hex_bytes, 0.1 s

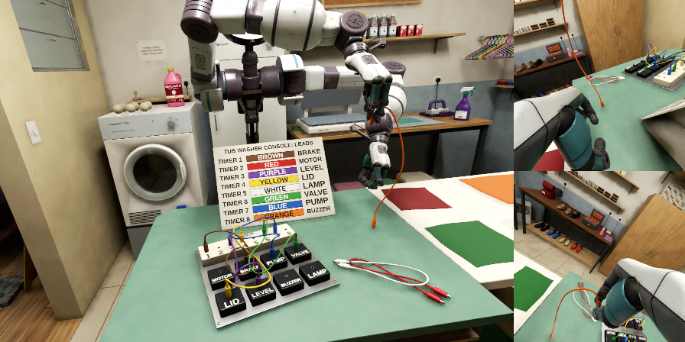R 315 147 782, 4 100 1, 11 1 -99, 0, tips 20 44 153, 26 70 155, 9 56 79. L 385 448 961, -31 95 -4, -8 1 100, 18, tips 24 -31 133, 25 -85 135, 9 -54 93. Base. Camera 536, -2 35 94, 100 7 0

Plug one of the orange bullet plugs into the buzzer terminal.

800800800800800800FFF8008008008008008008008008007586E47C188487B6BBD96800800800800800800800800800800800800
